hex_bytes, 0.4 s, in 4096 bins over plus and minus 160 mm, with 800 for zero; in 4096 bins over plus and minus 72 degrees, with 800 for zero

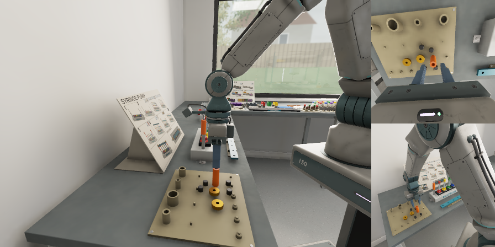R 90 246 482, 1 100 0, 17 0 99, 38. Camera 338, 0 26 96, 100 1 0

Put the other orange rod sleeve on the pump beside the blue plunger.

7FE7FF92D800800800A7F
